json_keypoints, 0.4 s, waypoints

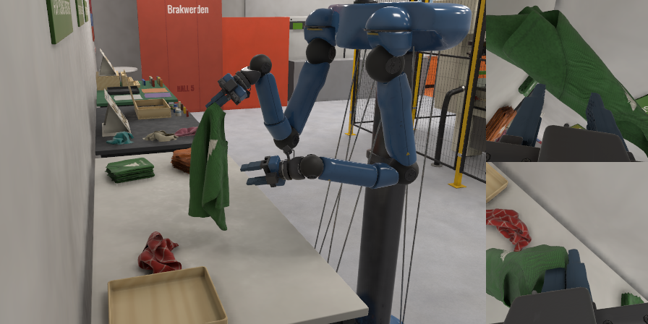R 562 -55 495, 80 0 -60, 48 -59 64, 6. L 466 56 281, 77 -60 -24, 40 15 90, 50. Base. Camera 908 1433 800, -28 -91 -31, -96 30 0
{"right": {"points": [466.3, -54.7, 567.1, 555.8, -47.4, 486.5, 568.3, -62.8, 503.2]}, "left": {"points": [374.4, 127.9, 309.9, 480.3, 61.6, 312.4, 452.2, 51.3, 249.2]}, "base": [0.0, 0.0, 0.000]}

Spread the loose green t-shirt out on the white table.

{"right": {"points": [467.4, -55.5, 567.1, 559.1, -48.7, 489.4, 567.6, -62.8, 500.7]}, "left": {"points": [365.7, 125.4, 307.7, 468.8, 54.9, 312.2, 451.7, 60.2, 244.6]}}
